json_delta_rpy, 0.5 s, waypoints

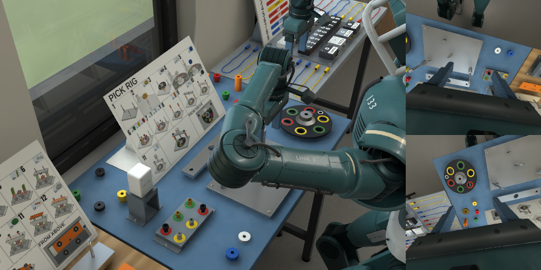R 411 -197 1096, 0 0 -100, 4 100 0, 84. L 329 145 1054, 0 0 -100, 0 100 0, 87. Base. Camera -27 979 1780, 43 -65 -63, -84 -54 -1

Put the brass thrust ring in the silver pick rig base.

{"right": {"position": {"x": 107.0, "y": -62.8, "z": -133.8}, "rotation": {"roll": -0.2, "pitch": -0.4, "yaw": -7.6}, "grip": 0.57}, "left": {"position": {"x": -17.8, "y": 105.0, "z": -155.1}, "rotation": {"roll": 0.0, "pitch": 0.0, "yaw": -0.5}, "grip": 0.42}, "base": {"forward": -0.2, "left": -0.1, "turn_left": 0.0}}
